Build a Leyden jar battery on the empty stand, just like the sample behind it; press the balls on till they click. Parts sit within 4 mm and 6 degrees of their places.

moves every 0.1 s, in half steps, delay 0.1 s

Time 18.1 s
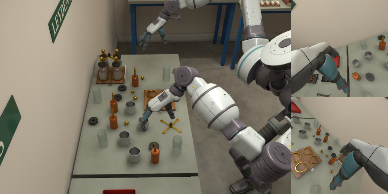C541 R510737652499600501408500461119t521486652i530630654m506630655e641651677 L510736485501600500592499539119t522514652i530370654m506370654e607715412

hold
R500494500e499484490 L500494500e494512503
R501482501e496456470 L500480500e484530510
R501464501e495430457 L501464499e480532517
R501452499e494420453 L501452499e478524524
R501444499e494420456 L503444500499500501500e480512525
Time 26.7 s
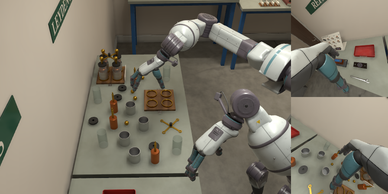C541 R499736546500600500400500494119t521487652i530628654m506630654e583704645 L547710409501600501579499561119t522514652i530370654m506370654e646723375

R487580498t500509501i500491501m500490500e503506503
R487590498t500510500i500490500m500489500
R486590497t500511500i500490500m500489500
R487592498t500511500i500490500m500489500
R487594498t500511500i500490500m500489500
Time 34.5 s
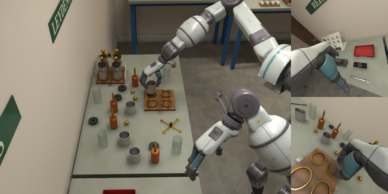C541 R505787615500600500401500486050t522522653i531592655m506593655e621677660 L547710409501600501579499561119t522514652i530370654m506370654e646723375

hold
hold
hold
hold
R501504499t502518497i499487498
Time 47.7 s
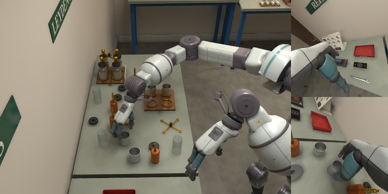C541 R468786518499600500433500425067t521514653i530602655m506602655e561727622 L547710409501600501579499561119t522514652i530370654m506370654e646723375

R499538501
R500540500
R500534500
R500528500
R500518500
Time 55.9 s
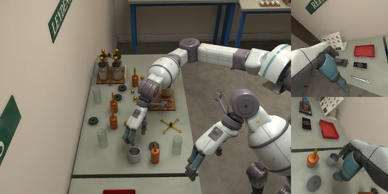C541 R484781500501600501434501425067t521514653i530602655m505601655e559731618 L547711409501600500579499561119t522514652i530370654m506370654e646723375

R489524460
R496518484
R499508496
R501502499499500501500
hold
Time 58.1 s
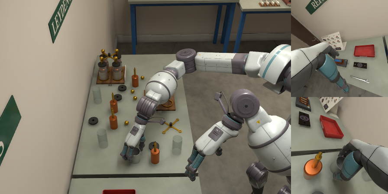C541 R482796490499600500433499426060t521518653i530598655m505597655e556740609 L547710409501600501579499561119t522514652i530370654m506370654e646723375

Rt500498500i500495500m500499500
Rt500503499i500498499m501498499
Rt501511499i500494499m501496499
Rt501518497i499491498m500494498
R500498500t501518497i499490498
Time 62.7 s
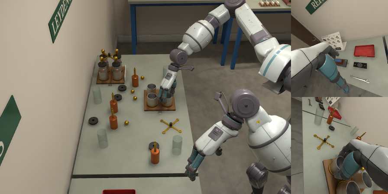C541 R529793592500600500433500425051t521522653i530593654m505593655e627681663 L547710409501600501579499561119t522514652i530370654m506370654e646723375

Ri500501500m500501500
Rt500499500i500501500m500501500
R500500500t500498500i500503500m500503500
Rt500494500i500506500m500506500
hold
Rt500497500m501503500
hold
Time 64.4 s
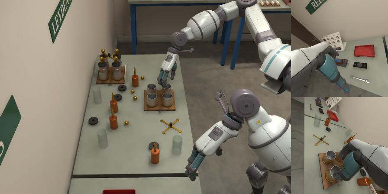C541 R530774613499600500435500424062t521517653i530599654m506599655e644683667 L547710409501600501579499561119t522514652i530370654m506370654e646723375

R505490606499496499500
R505494606501496499500
R504498608501496499500
R502502606501496499500
R502506600501496499500
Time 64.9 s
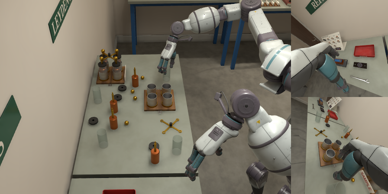C541 R531772641499600499438499421062t521517653i530599654m506599655e652691669 L547710409501600501579499561119t522514652i530370654m506370654e646723375

R503512589501496499500
R502514568
R502516542
R501514521503500500500
R500506508
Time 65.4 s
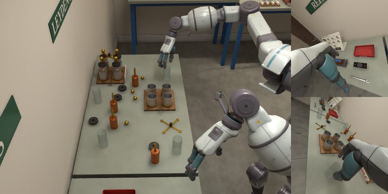C541 R532775658499600499440499420062t521517653i530599654m506599655e652697670 L547710409501600501579499561119t522514652i530370654m506370654e646723375

hold
R500500500
hold
R500508500
R503522500
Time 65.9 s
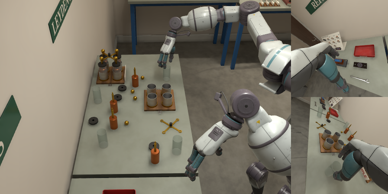C541 R532776659499600500440500420062t521517653i530599654m506599655e652697670 L547710409501600501579499561119t522514652i530370654m506370654e646723375

R503536500
R501540499
R500536500
R500530500
R500520500
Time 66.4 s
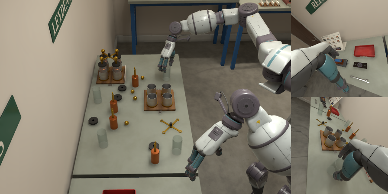C541 R532784659499600500440500420062t521517653i530599654m506599655e651700670 L547710409501600501579499561119t522514652i530370654m506370654e646723375

R500510500
R500504500
hold
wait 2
R500500497t500503500i500497500m500496500
Rt500507500i500493500m500493500
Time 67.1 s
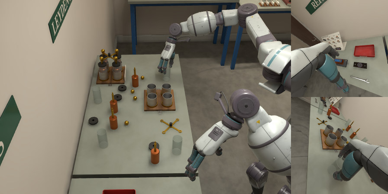C541 R532787659499600500440500420062t521517653i530599654m506599655e651701670 L547710409501600501579499561119t522514652i530370654m506370654e646723375

Rt500510500i500490500m500490500
Rt500510500i500490500m500495500
Rt500503500i500495500m500495500
Rt500502499i500499499m500499499
Rt501509498i500495499m500497499
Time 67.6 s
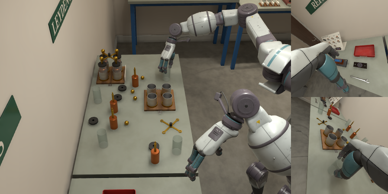C541 R532787659499600500440500420046t521524654i530590655m506590655e651701670 L547710409501600501579499561119t522514652i530370654m506370654e646723375

Rt501517497i500491498m500496498
R500498500t501517497i500490499m500495499
R500492500t501517497i499488498m500493499
R499474496
R493456487t501517497m500492498
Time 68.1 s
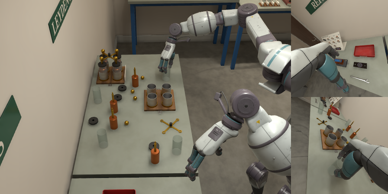C541 R532786659499600500440500420043t521526653i530589655m506590655e651701670 L547710409501600501579499561119t522514652i530370654m506370654e646723375

R481438466
R467430446
R456432428
R451442420
R448452414
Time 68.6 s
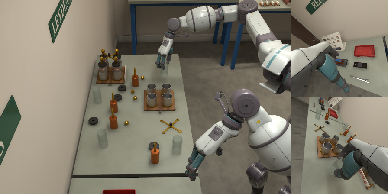C541 R527771649499600500440500420043t521526653i530589655m505589655e648695669 L547710409501600501579499561119t522514652i530370654m506370654e646723375

R448460411
R448466408
R445474408
R449488416
R458504427
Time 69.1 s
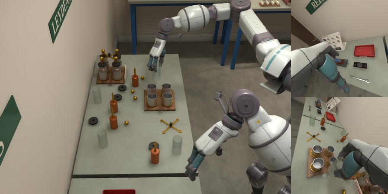C541 R513761626500600500440500420043t521526653i530589655m505589655e634691667 L547710409501600500579499561119t522514652i530370654m506370654e646723375

R473516454
R488522479
R496518496500500500500
R500510500
hold
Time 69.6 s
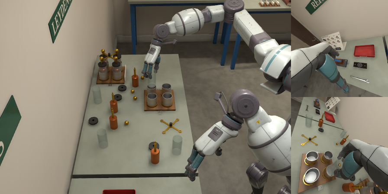C541 R506765615500600501440500420043t521526653i530589655m505589655e626691665 L547710409501600501579499561119t522514652i530370654m506370654e646723375

R500500500499500501500
hold
hold
R500502500
R499502499
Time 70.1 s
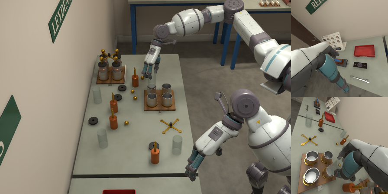C541 R506765615499600500440500420043t521526653i530589655m505589655e626692665 L547710409501600501579499561119t522514652i530370654m506370654e646723375

R499504499499500501500
R499506499
R500512500
R500518500
R500528500
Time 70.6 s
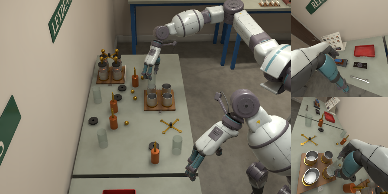C541 R506767615499600499440499420043t521526653i530589655m505589655e626692665 L547710409501600501579499561119t522514652i530370654m506370654e646723375

R500538500t500517496
R500548500
R501550501
R501544501
R500534500t500513498i500492499m501495499
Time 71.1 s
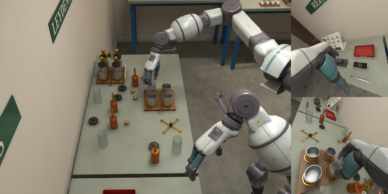C541 R506778615499600499440499420043t521526653i530589655m505589655e624694665 L547711409501600501579499561119t522514652i530370654m506370654e646723375

R500522500t500504500i500497500m500498500
R500512500t500499500i500501500m500501500
hold
Ri500501500m500501500
Rt500500499i500501500m500501500
Rt500498500i500503500m500503500
Rt500494500i500508499m500508499
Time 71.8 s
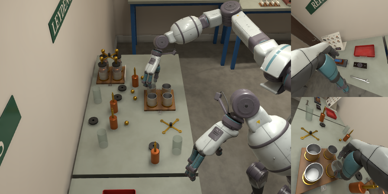C541 R506782615499600499440499420048t521523653i530591655m505591655e623695665 L547710409501600501579499561119t522514652i530370654m506370654e646723375

Ri500506500m500506500
Rt501497500
Rt501500500i500500501
R500486500t501499500i500501500m500501500
R500462500
R495444491
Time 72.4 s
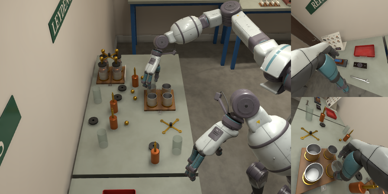C541 R506781615499600499440499420059t521518653i530598655m505598655e623695665 L547711409501600501579499561119t522514652i530370654m506370654e646723375

R486440477
R468450453
R450462428
R438474410
R435480407501500499500
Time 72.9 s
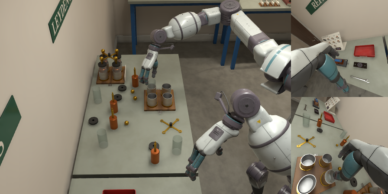C541 R501768606499600499440499420061t522517653i530599655m505598655e618693663 L547710409501600500579499561119t522514652i530370654m506370654e646723375

R437486405
R437488405
R437492405
R437494403
R437498403
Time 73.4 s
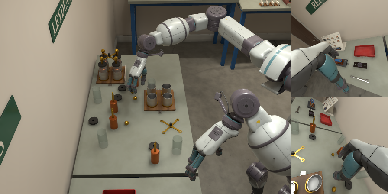C541 R484764582500600500440500420061t522517653i530599655m505598655e597699654 L547710409501600500579499561119t522514652i530370654m506370654e646723375

R435498404
R435500404
R435502404
R435506404
R437506405
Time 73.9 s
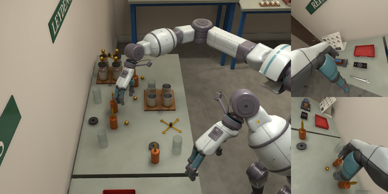C541 R468764557500600500441500420061t522517653i530599655m505598655e576712639 L547710409501600500579499561119t522514652i530370654m506370654e646723375

R437510405e431542419
R437510405e430534412
R435514404e433528407
R437520405
R441526413
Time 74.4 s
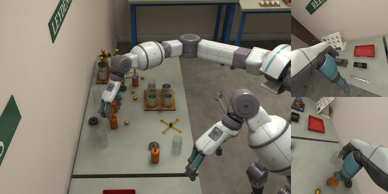C541 R451767533501600500440500420061t522517653i530599655m505598655e557723617 L547711409501600501579499561119t522514652i530370654m506370654e646723375

R448532423
R462534443
R477532467
R490522490
R499510499
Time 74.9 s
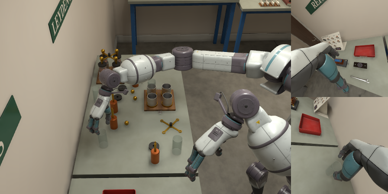C541 R440775515501600500440500420061t522517653i530599655m505598655e548729598 L547711409501600501579499561119t522514652i530370654m506370654e646723375

hold
hold
R500502500
R499516501
R497530503
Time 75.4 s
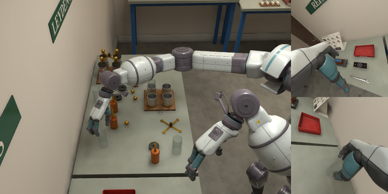C541 R440776515500600500440500420061t522517653i530599655m505598655e548729598 L547710409501600501579499561119t522514652i530370654m506370654e646723375

R499540501
R500538500
R500534500
R500524500
R500514500
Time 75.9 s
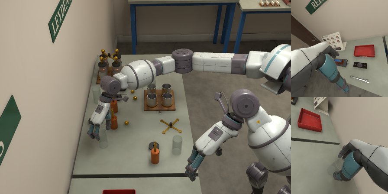C541 R439785516500600500440500420061t522517653i530599655m505598655e548733597 L547711409501600501579499561119t522514652i530370654m506370654e646723375

R501508499
hold
hold
hold
Rt500504501i500496500m500496500
Rt500507501i500493500m500492500
